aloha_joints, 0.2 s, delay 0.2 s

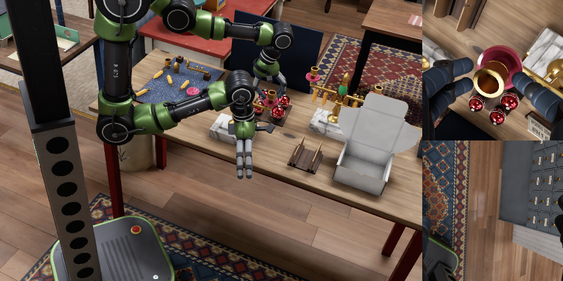R joints 21 -13 128 0 -103 100, 343 -413 309, -17 -61 -77, -51 -62 60, 126, tips 0 -75 146, 12 74 147, -12 74 147. L joints -25 44 43 0 -109 0, 645 -46 246, 26 -12 -96, -86 42 -29, 39, tips 0 29 146, 12 -28 146, -12 -28 147. Torso joints 822. Base. Camera -175 -1187 1221, 34 67 -66, 91 -42 5
[-0.444, 0.760, 0.742, -0.008, -1.902, -0.007, 0.31, 0.000, 0.029, 0.146, 0.012, -0.028, 0.146, -0.012, -0.028, 0.147, 0.359, -0.222, 2.231, 0.004, -1.797, 1.739, 1.00, 0.000, -0.075, 0.146, 0.012, 0.074, 0.147, -0.012, 0.074, 0.147, 0.822, 0.000, 0.000, 0.000]

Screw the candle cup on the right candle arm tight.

[-0.446, 0.774, 0.714, 0.344, -1.686, 1.090, 0.31, 0.000, 0.029, 0.146, 0.012, -0.027, 0.146, -0.012, -0.027, 0.147, 0.359, -0.222, 2.231, 0.004, -1.797, 1.739, 1.00, 0.000, -0.075, 0.146, 0.012, 0.074, 0.147, -0.012, 0.074, 0.147, 0.822, 0.000, 0.000, 0.000]
